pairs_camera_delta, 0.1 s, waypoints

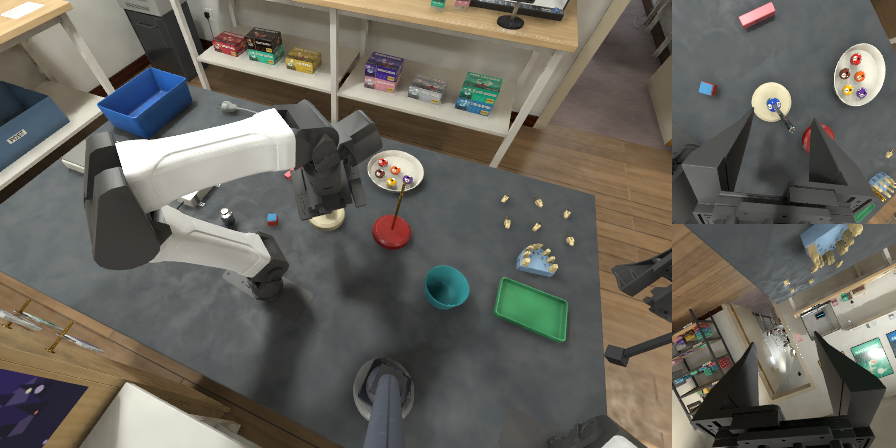R 523 101 546, 28 -45 85, -87 -49 2, 75. L -22 -97 659, 5 21 98, 97 -23 0, 75. Camera 634, 0 -56 -83

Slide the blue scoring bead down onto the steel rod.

R: position x=+0 y=+0 z=+0 | L: position x=-5 y=-26 z=-33 rotation rx=+0.1 ry=-0.3 rz=-0.4
